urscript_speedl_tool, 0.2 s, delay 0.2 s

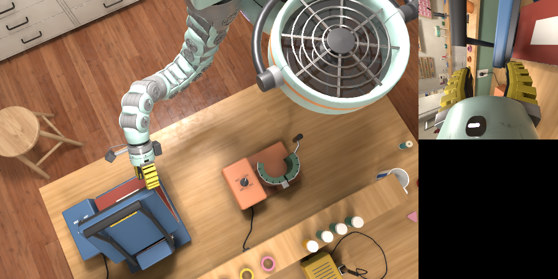R -179 952 80, 11 58 -81, -53 72 45, 55. Camera 1337, 0 98 21, 100 0 0

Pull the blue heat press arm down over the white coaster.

speedl(in_tool([0.164, -0.084, -0.034, -0.09, 0.17, 0.42]), a=5)
rq_move(97)
